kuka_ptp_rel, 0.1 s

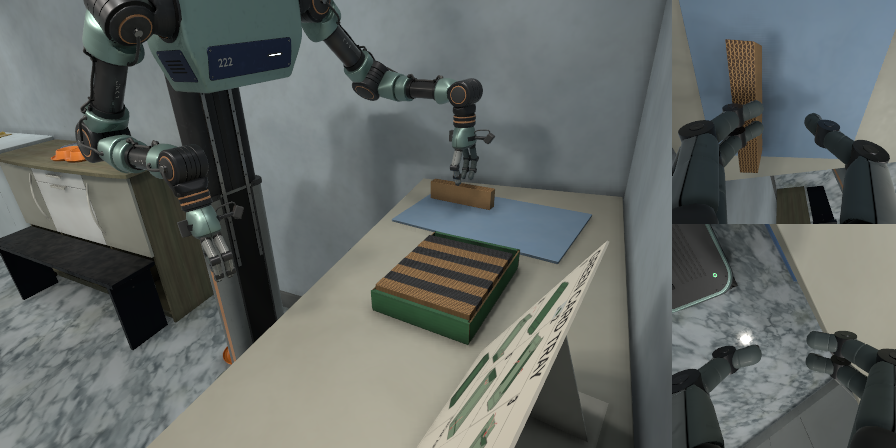R joints -43 7 135 0 -74 22, 261 -265 106, 30 -6 -95, 91 -27 30, 40, tips 0 -29 130, 12 28 131, -12 28 131. L joints -4 45 94 46 -87 96, 403 464 112, 2 -2 -100, 4 -100 2, 41, tips 0 30 145, 12 -29 147, -12 -29 147. Torso joints 875. Base. Camera 953 -610 547, -64 63 -43, 73 68 -9

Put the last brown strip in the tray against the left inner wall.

R: GRIP(39.3)
L: PTP_REL {A1 -1.37, A2 1.34, A3 -1.52, A4 0.85, A5 2.19, A6 -1.24}
L: GRIP(41.1)
